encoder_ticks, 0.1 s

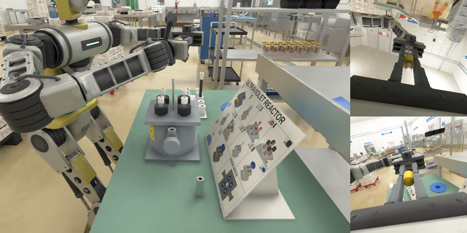R joints 78 48 -71 107 -22 35 -70, 430 3 400, -1 100 0, 100 1 0, 22. L joints 81 54 -76 107 -13 39 -78, 430 33 399, 0 -100 0, 100 0 0, 23. Torso joints 371. Base. Camera 641 -725 523, -26 85 -45, 96 29 1
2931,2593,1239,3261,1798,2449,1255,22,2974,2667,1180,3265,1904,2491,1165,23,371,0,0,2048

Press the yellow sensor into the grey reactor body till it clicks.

2931,2593,1239,3261,1798,2449,1255,0,2974,2667,1180,3265,1904,2491,1165,38,371,0,0,2048
